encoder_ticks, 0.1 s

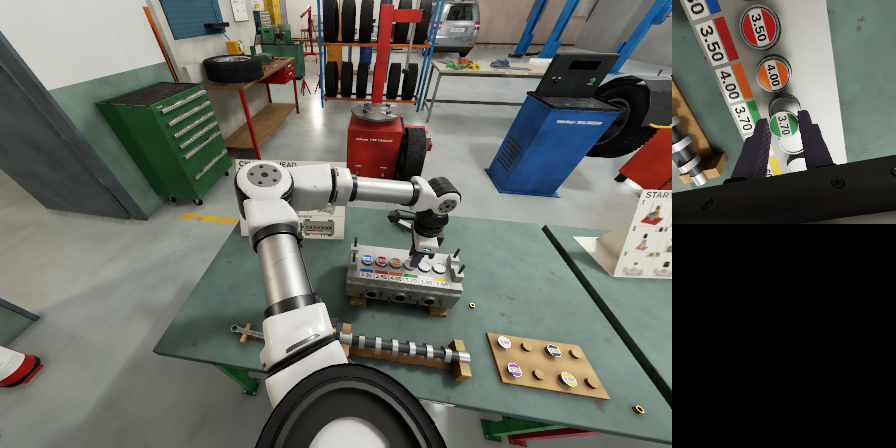R joints -36 104 96 112 80 79 17, 675 -154 959, 1 1 -100, 100 -4 1, 29. Torso joints 681. Base. Camera 251 12 1476, 71 10 -69, 14 -99 0
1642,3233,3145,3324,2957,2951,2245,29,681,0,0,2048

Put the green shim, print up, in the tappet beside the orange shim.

1637,3229,3153,3325,2964,2947,2249,0,681,0,0,2048
